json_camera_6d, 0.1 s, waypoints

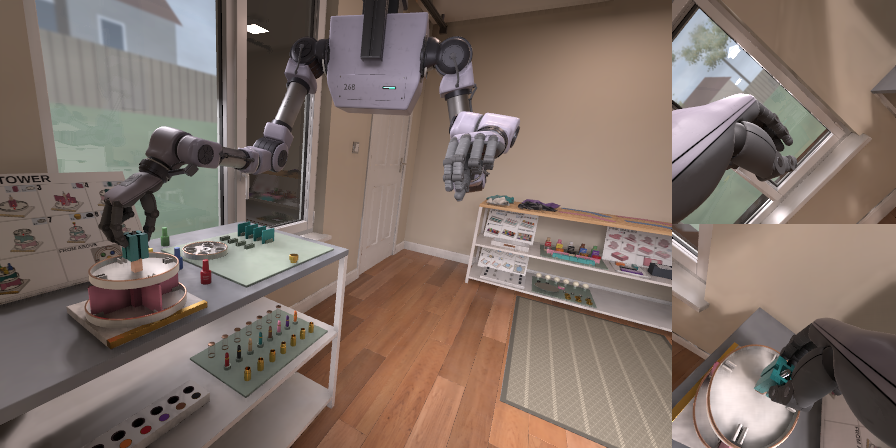R -426 29 656, -7 97 22, -53 15 -84, 30, tips 15 24 124, 22 69 126, 5 69 125, -12 43 56, -28 40 51. L 207 -61 531, -32 90 -30, 57 43 70, 15, tips 15 -32 125, 22 -62 125, 5 -62 126, -11 -40 66, -27 -38 59. Base. Camera 390, 8 -97 -24
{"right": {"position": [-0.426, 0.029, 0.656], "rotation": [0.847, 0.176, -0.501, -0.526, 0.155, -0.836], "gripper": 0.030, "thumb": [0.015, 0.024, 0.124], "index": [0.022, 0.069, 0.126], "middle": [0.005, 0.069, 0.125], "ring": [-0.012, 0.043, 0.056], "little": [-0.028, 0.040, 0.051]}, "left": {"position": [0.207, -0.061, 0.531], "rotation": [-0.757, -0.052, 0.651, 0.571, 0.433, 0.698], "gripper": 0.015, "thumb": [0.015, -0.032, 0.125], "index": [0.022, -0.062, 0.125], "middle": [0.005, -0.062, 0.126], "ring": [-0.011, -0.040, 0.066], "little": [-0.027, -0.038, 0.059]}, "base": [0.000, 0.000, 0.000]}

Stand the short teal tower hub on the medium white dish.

{"right": {"position": [-0.428, 0.049, 0.661], "rotation": [0.838, 0.180, -0.515, -0.541, 0.149, -0.828], "gripper": 0.015, "thumb": [0.019, 0.055, 0.113], "index": [0.021, 0.051, 0.120], "middle": [0.005, 0.054, 0.120], "ring": [-0.012, 0.043, 0.056], "little": [-0.027, 0.039, 0.052]}, "left": {"position": [0.206, -0.061, 0.531], "rotation": [-0.757, -0.053, 0.652, 0.571, 0.433, 0.698], "gripper": 0.015, "thumb": [0.015, -0.032, 0.125], "index": [0.022, -0.063, 0.124], "middle": [0.005, -0.062, 0.126], "ring": [-0.012, -0.041, 0.065], "little": [-0.027, -0.038, 0.059]}, "base": [0.000, 0.000, 0.000]}
